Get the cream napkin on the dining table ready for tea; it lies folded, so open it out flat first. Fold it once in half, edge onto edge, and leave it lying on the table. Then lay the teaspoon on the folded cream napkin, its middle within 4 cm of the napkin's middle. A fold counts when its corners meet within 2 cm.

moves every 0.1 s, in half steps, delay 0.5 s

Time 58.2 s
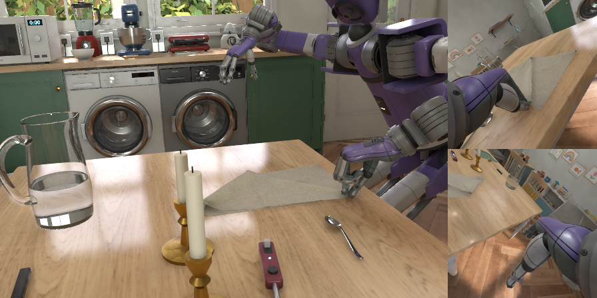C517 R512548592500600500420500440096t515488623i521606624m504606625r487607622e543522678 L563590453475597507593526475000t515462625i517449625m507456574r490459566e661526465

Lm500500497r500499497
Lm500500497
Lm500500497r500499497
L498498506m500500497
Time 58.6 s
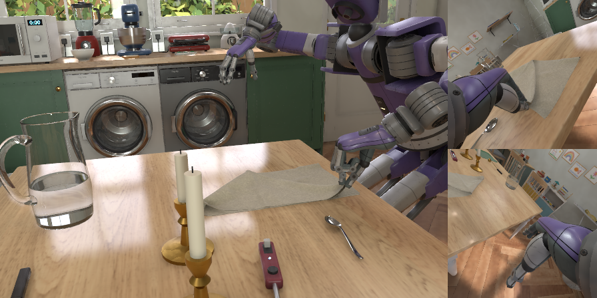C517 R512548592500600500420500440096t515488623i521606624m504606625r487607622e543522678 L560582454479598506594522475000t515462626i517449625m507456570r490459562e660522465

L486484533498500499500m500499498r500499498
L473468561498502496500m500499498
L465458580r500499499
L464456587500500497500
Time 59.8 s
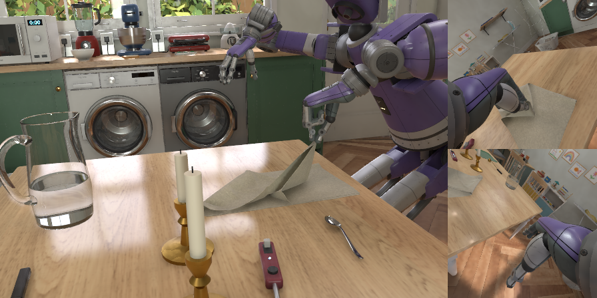C517 R512548592500600500420500440096t515488623i521606624m504606625r487607622e543521678 L547565482485599504595516473000t515462626i517449625m507455563r490457556e648518459

L409502560500506497500e366550521
L410504558498508499500
L407506556498508499500
L403512552498508499500
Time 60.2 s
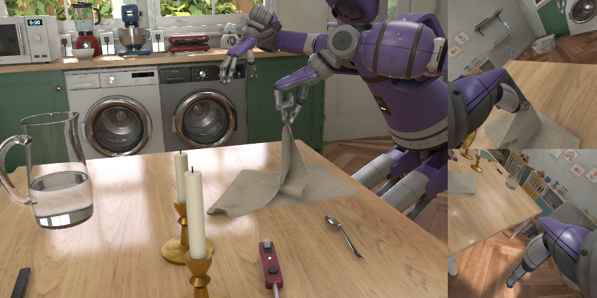C517 R512548592500600500420500440096t515488623i521606624m504606625r487607622e543521678 L532560499488599504595513470000t515462626i517449625m507455563r490457556e620534454

L402520544500506500500
L404528535500506500500
L403534526
L404542519499504502500
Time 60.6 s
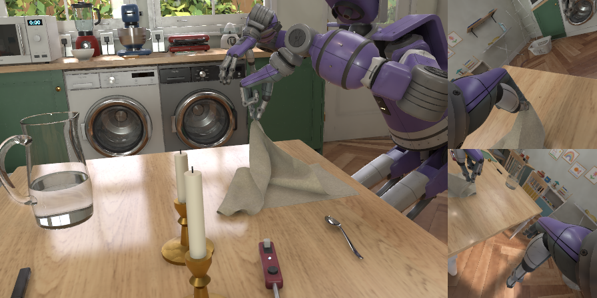C517 R512548592500600500420500440096t515488623i521606624m504606625r487607622e543521678 L512560512490599504593510465000t515462626i517449625m507455563r490457556e592543461

L400546514
L403548511500504503500e443500559
L404548509
L407548509497502503500
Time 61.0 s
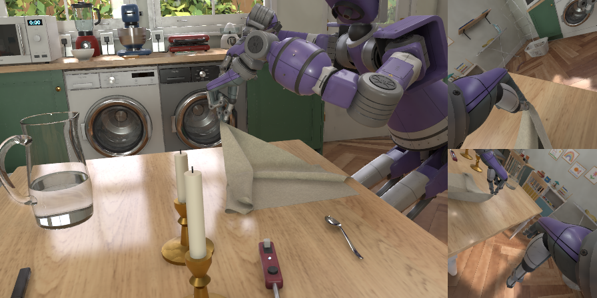C517 R512548592500600500420500440096t515488623i521606624m504606625r487607622e543521678 L491565521493600504592508461000t515462626i517449625m507455563r490457556e573547473

L428550505497502503500
L449550502
L473548498
L491544495
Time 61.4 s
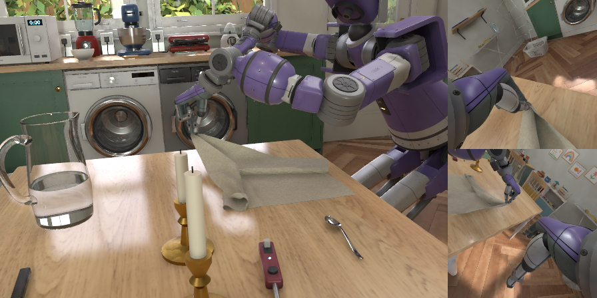C517 R512548592500600500420500440096t515488623i521606624m504606625r487607622e543522678 L469575524493600504591508458000t515462626i517449625m507455563r490457556e559547488

L498528496
L500510497
hold
hold
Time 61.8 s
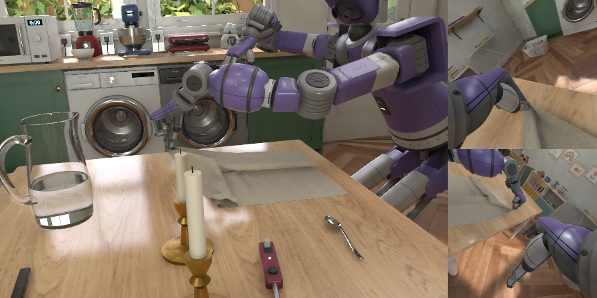C517 R512548592500600500420500440096t515488623i521606624m504606625r487607622e543522678 L455585526493600504590508457000t515462626i517449625m507455563r490457556e552547501

hold
L500500500
Ri499500500m500493500r500499500
Ri497500500m500467494r500480501
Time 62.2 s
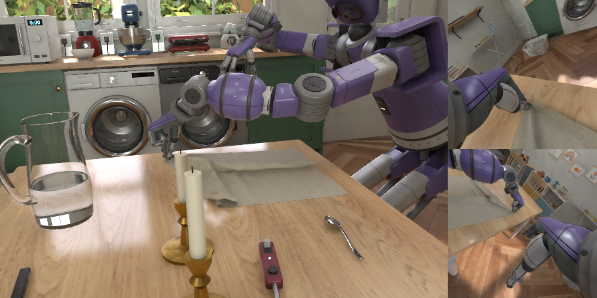C517 R512548592500600500420500440096t515488623i521606624m504606625r487607622e543522678 L455590526492600504590509457000t515462626i517449625m507455563r490457556e552549501

Ri495500500m501444473r501448487
Ri495500500m502449457r502437457
Rm501471460r502457447
Rr502485460
Rr501498486
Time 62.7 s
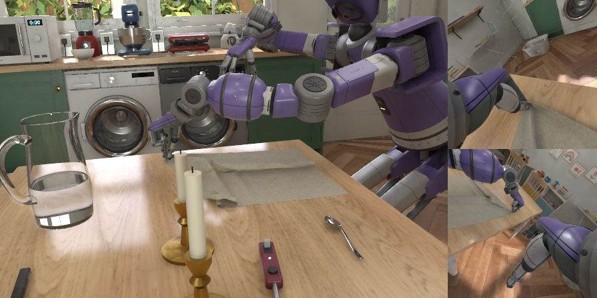C517 R512548592500600500420500440096t515488623i520606624m504595625r487602622e543522678 L455590526492600504590509457000t515462626i517449625m507455563r490457556e552549501

Rm501500495r500500494
hold
Rm500500497
hold
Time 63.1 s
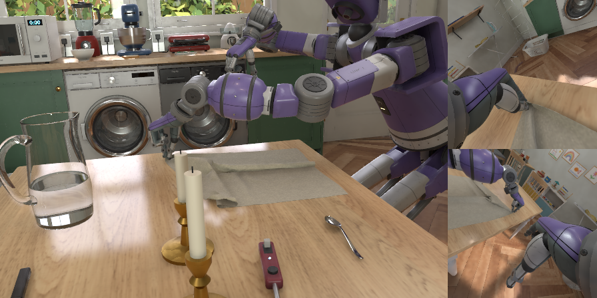C517 R512548592500600500420500440071t515488623i515605624m506544579r490540570e543522678 L455590526492600504590509457000t515462626i517449625m507455563r490457556e552549501

hold
hold
hold
hold
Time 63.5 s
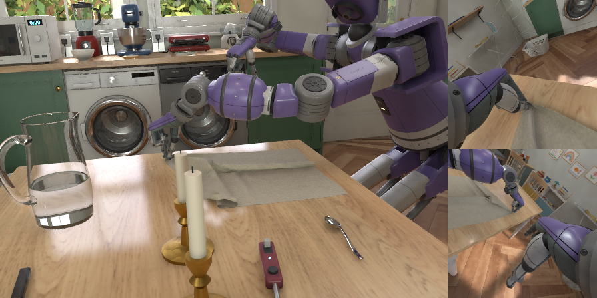C517 R512548592500600500420500440072t515488623i515605624m506543575r490540566e543522678 L455590526492600504590509457000t515462626i517449625m507455563r490457556e552549501

Rt500503501i500492502 L497500500
Rt500508502i500486502 L496500502t501493497i501504498m500500503r500501502
Rt500511501i500484501 L493500505t500504498i499492500m500501506r500501505
Rt500511501i500488500 L493500505t500512499i498484500m500501510r500504508
Rt500510500i500490500 L492500504t500514500i498483500m500501508r500502507
Rt500510500i500488500 L492500504i499488500m500501504r500501505
Rt500510500i500488500 L492498504t500504500i500496500m500500502
Rt500510500i500489500 L491494505
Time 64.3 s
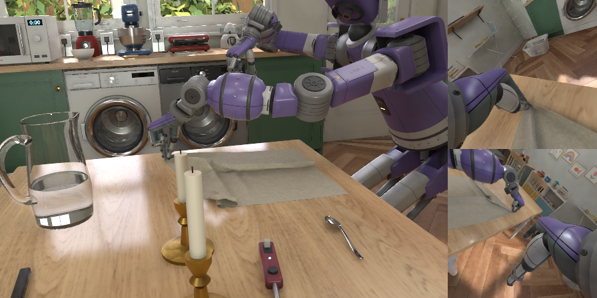C517 R512548592500600500420500440057t515495625i515592626m506543575r490540566e543522678 L454590526492600504590509457000t515462625i517447625m507456565r490458558e552549502

Rt500509500i500490500 L492486504r500500501
Rt500509500i500495500 L496478502
Rt500509500i500495500 L501458496500498500500
Rt500510500 L507440482500492500500
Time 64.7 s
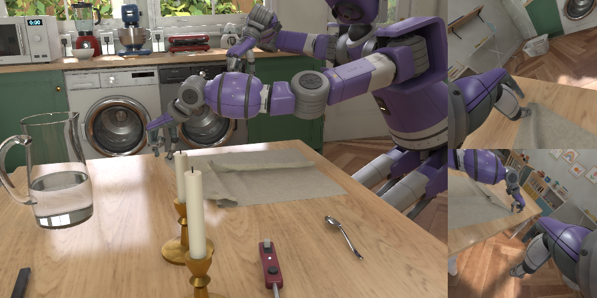C517 R512548592500600500420500440038t515508625i515578626m506543575r490540566e543522678 L452590527492600504590509457016t515475625i515432625m507457573r490460565e550548505

Rt500508498i501488497m500500499r500500499 L522454458500480500500
Rt500502500i500499500m500501500r500501500 L535482436500470500500e541510422
Rt500504499i500497499 L540496424502466501500e548512420
Rt501515496i501489496m500500498r500500498 L538498425502464501500
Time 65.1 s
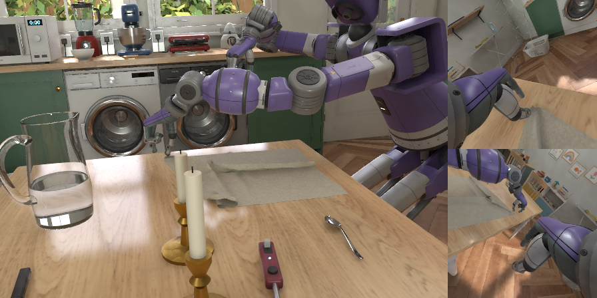C517 R511548592500600500420500440023t515518625i515570626m506543574r490540566e543522678 L451584527492600504590509458016t515475624i515432626m507457574r490460566e549545505

Rt500501500i499503500m500499500r500500501 L539496428499464502500
R503502497r500500501 L537498430500464500500
R511510480500498500500m500500501 L536496428500464500500
R522520461500496500500 L537496430500464500500
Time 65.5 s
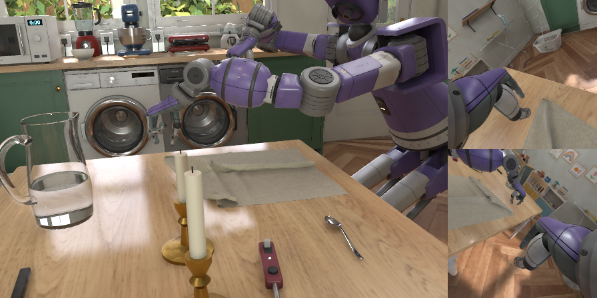C517 R512548592500600500420500440014t515525624i516565625m506544574r490541566e543522678 L458578515490600502597510476016t515475624i515432626m507457574r490460566e557545491

R533530441500494500500 L536496431499464502500
R540536429500494500500 L536496431499464502500
R544540422500494500500 L534496430500466500500e531492471
R546542419500492500500 L534496430500466500500
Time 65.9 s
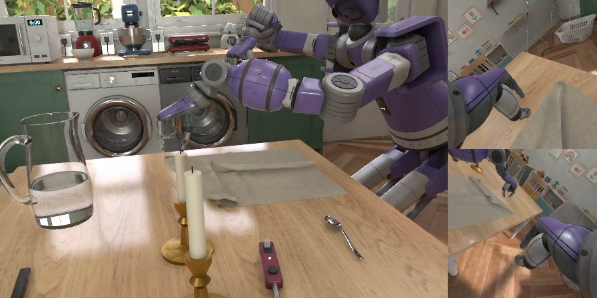C517 R513549590500600500420500440012t515527624i515566625m506543574r490541566e542522677 L466577499489599499599511504016t515475624i515432626m507457574r490460566e566547480

R547544417500492500500 L536496428500464500500
R546542419500492500500e464512418 L537498430500464500500
R546542419500492500500e469510415 L537496430499464502500
R545542420498492499500e477514411 L537496430499464502500
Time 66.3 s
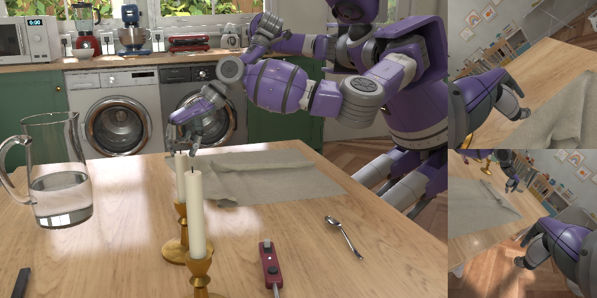C517 R521557576500600500423501436014t515526624i515567625m506543574r490541566e534523666 L474576483489599496594512531016t515475624i515432626m507457574r490460566e574547473

R544540422497492500500 L537496427500464500500
R543538426499492502500 L537498427500464500500
R534528443 L532498439500472500500
R525522461500496500500 L525496451499478502500
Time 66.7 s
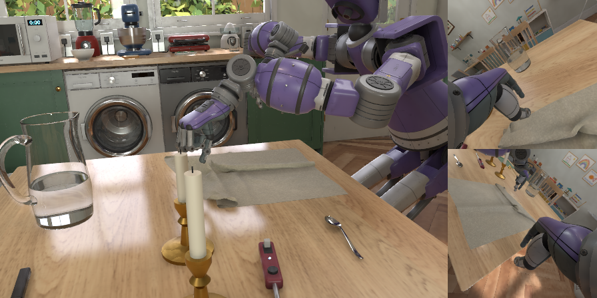C517 R531566557500600501427501432014t515526624i515567625m506543574r490541566e526526646 L482575467489599492582513555016t515475624i515432626m507457574r490460566e580546468

R511510480 L512498476499488502500
R502504494 L504500493498496499500
hold
hold
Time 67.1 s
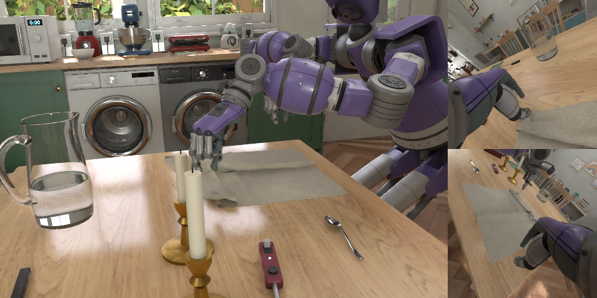C517 R540574542500600501430501428014t515526624i515567625m506543574r490541566e523529628 L490575452491599490565513574016t515475624i515432626m507457574r490460566e585545465

R486514491500504500500 L491514508499500502500
R472528480500506500500 L481530513496500505500e492508506
R468536473500508500500 L477540515495500503500
R468536473500508500500 L477536515495500503500
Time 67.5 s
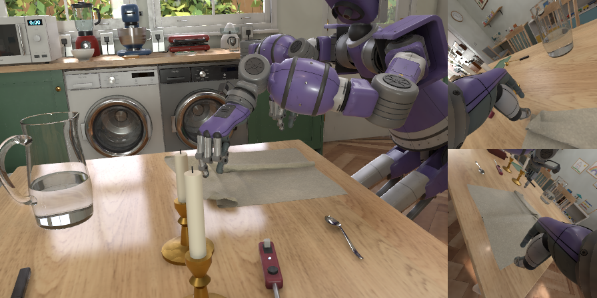C517 R542576539500600500431500427014t515526624i515567625m506543574r490541566e523530625 L492574448491599489561514578016t515475624i515432626m507457574r490460566e585545465

R471534479498508499500 L480536515496500505500
R477532484497506500500 L485532511496500505500
R488528490499504502500 L492528506
R495524496 L496524502
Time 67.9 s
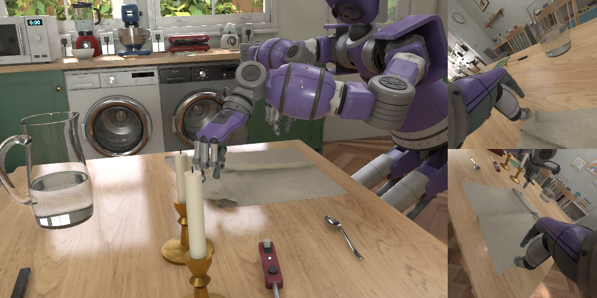C517 R536582535500600501428501431014t515526624i515567625m506543574r490541566e524533622 L488581451489598486561518577016t515475624i515432626m507456574r490460566e583547466

R498522499 L499522502
R500520500 L499520502
L500512500
R500504500
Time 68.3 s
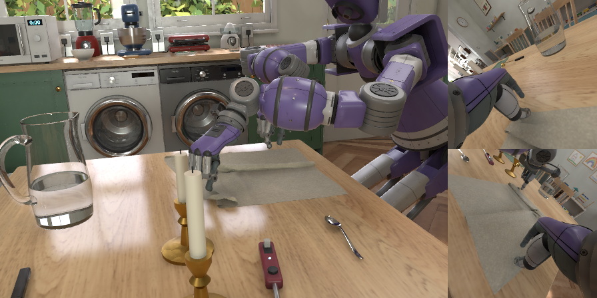C517 R532588532501600500425500434014t515526624i515567625m506543574r490541566e524538620 L485587453487598484560521577016t515475624i515432626m507456574r490460566e582551468

hold
hold
R495502509 L481504495
R492502519 L462504492t501502501
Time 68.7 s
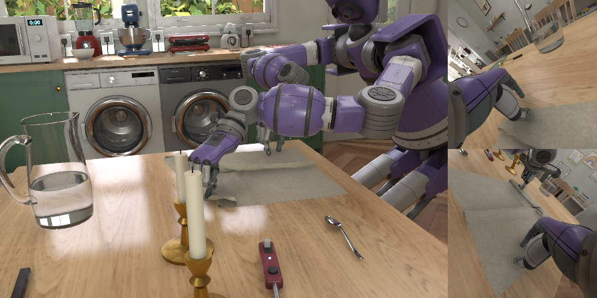C517 R532592532500600500425500434014t515526624i515567625m506543574r490541566e524540620 L485590453487598484560521577015t515474624i515432626m507457574r490460566e581552469

R490504525 L451504493
R488504527 L450504492
R488504527 L448504491
R488504527t499499501i500500501 L448506491
R490504525 L450506492t502501500
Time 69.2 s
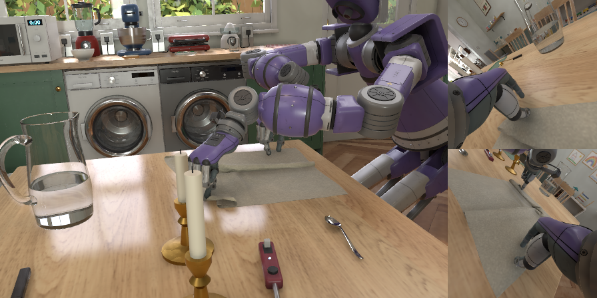C517 R531592533500600500425500434014t515526624i515567625m506543574r490541566e524540622 L482590452487598484560521577015t514474624i515432626m507456574r490460566e578552471

R491504521t498499501 L458506494
R494504513 L474504497
Rt498499500 L491504498
R499506502
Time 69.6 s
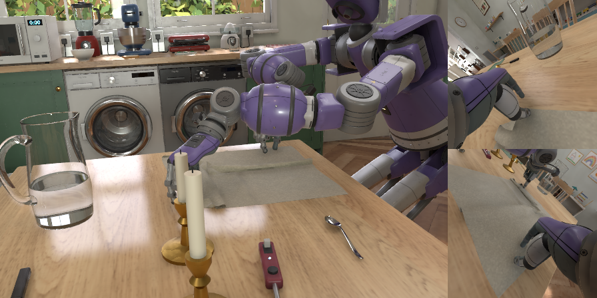C517 R529592538500600500425500434013t516527624i515567625m506543574r490541566e524539628 L471590451487598484560520577016t514475625i515432626m507456574r490460566e567550480

Rt499498500
Ri499500499 L500502500
L501486498
R499504502 L507468498497500500500
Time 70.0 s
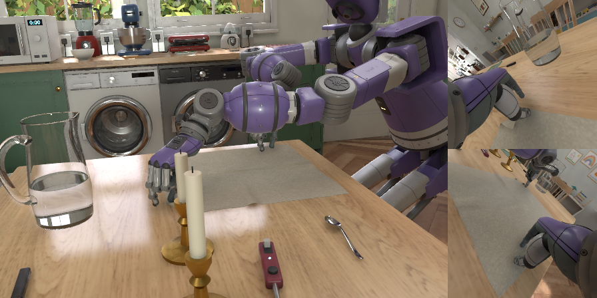C517 R528591542500600500425500434013t515527625i515567626m506543574r490541566e524539631 L464590450487598484560520577016t515475624i515432626m507456574r490460566e561548486

L531468497493496505500t500499500e538498454
Rt499498499 L555482496491494508500t499499500
L555498496489494507500
L541506497492494506500
Rt500499500 L524514499
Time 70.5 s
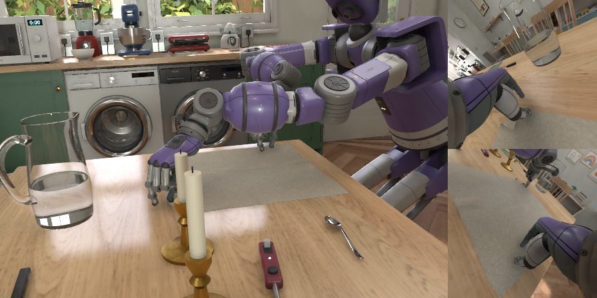C517 R528591542500600500425500434013t515527625i515567625m506543574r490541566e524539631 L465588450487598484560521577016t516475625i515432626m507456574r490460566e562547484

Rt500500501i500501501 L510518498
Rt501501501 L503522500
L499520502
Rt501504499i501496499r500500499 L500512500
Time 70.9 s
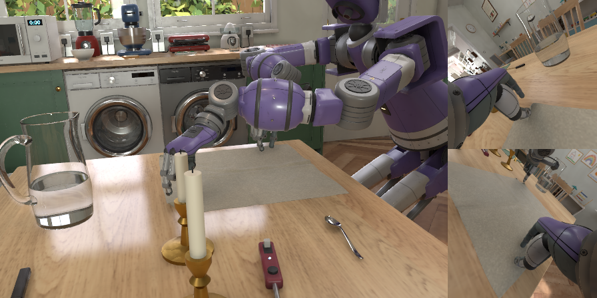C517 R528592542500600500425500434014t514525624i515567625m506543574r490541566e524539632 L474584449482595476556530577016t515475625i515432626m507456574r490460566e574550474

Rt501508498i501491498m500500497r500500497
Rt501506499i501493499
Rt500497501i499504501m500500501r500500501
Rt500494501i499508501
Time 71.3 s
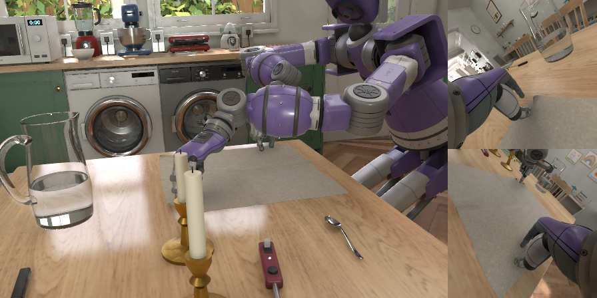C517 R527591542500600500425500434014t514526624i515567626m506543574r490541566e524539632 L477588448482595475555531578016t515475625i515432626m507456574r490460566e575552473

Rt500493501i499509501
Rt500495501i499507501
Rt500496501i499506501
hold
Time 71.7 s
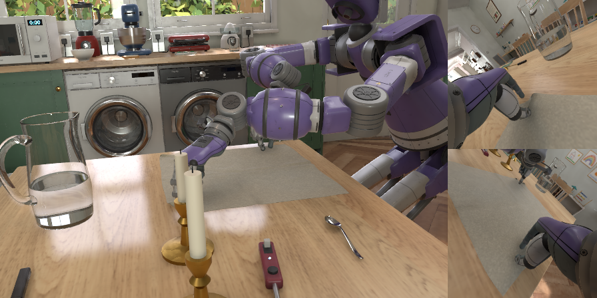C517 R527592542500600500425500434005t515532623i516561624m506543571r490541564e524539632 L477589448482595475555531578016t515475625i515432626m507456574r490460566e575552473

hold
L494500492
Ri499502500 L487500484
L485502480
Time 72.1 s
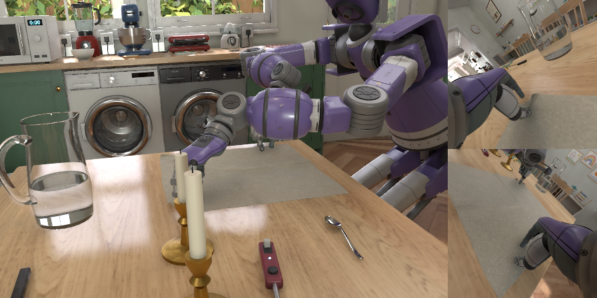C517 R528591542500600500425500434015t515525625i515568626m506543574r490541566e524539632 L477589448482595475555531578016t515475625i515432626m507456574r490460566e575552473

L484502479
Rt500499500i500501500 L484500479
L485500477
Rt500501500i500499500 L484500479
Rt500506499i501494499m500500499r500500499 L485500480
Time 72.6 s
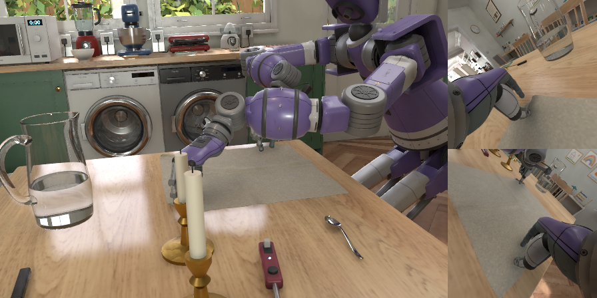C517 R528591542500600500425500434016t515525625i515569626m506543574r490541566e524539632 L475589446482595475555530578016t515475625i515432626m507456574r490460566e573552475

Rt501511498i502490498m500500497r500500497 L492500488
Rt501512497i502488497
Rt500502500i500498500m500500497r500500497
Ri499503501m500500497r500500497
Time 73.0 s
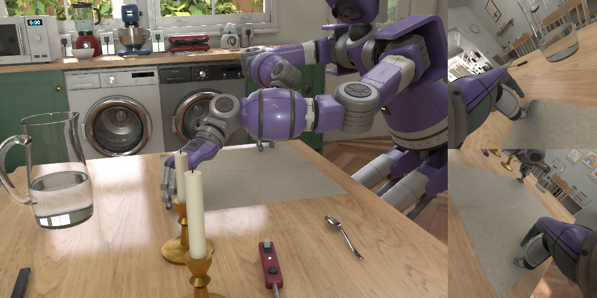C517 R528591542500600500425500434016t515525624i515569625m506543574r490541566e524539632 L472589441482595476555530578016t515475625i515432626m507456574r490460566e569550478

hold
Rm500500499r500500499
Rm500500501r500500501
Rt500498501
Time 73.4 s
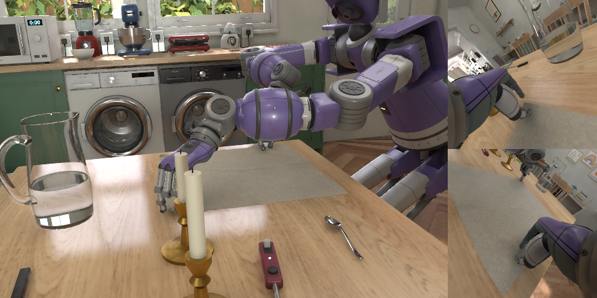C517 R528592542500600500425500434001t516535622i517559623m506543571r490541563e524539632 L470589439482595476555530578016t515475625i515432626m507456574r490460566e568550479

Rt499496501i499503501m500500502r500500502 L500492500
R500500500t499493501i499505501m500500502r500500503 L500484500
Rt499492501i499506501m500500502r500500504 L500480500
R500498500t500493500m500500502 L500480500
R500494500t501494500i500505500m500500502 L498478499503500497500
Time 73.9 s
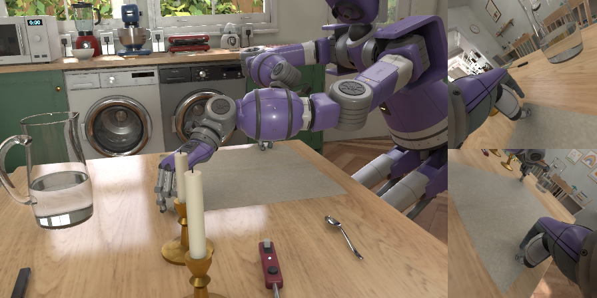C517 R528592542500600500425500434005t515533623i516563624m506543570r490541562e524539632 L470589439482595475555531578016t515475625i515432626m507456574r490460566e568550479

R497486500t501497500m500500502 L496478499508500494500
R486466499i500501500 L494480498512500492500
R473448496500502500500t500501500 L494480498513500490500
R445454491496514502500i500499500 L497488500509500492500
